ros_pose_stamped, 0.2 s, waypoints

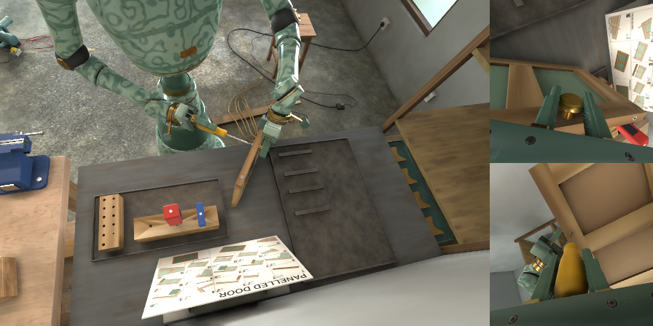R 365 -62 233, 88 48 -1, -13 21 -97, 31. L 525 29 232, 22 -36 -91, 45 -79 42, 30. Base. Camera 743 -330 961, -27 34 -90, 62 78 11
right_pose: {position: {x: 0.3655, y: -0.0617, z: 0.2327}, orientation: {x: -0.562, y: 0.434, z: -0.280, w: 0.646}}
right_gripper: {position: 0.0306}
left_pose: {position: {x: 0.5251, y: 0.0294, z: 0.2317}, orientation: {x: 0.944, y: 0.250, z: 0.062, w: 0.208}}
left_gripper: {position: 0.0297}
base: {forward: 0.0000, left: 0.0000, turn_left: 0.000}

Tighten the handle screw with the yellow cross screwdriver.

right_pose: {position: {x: 0.3658, y: -0.0613, z: 0.2323}, orientation: {x: -0.565, y: 0.430, z: -0.284, w: 0.644}}
right_gripper: {position: 0.0208}
left_pose: {position: {x: 0.5251, y: 0.0292, z: 0.2316}, orientation: {x: 0.944, y: 0.250, z: 0.062, w: 0.208}}
left_gripper: {position: 0.0003}
base: {forward: 0.0000, left: -0.0001, turn_left: 0.000}
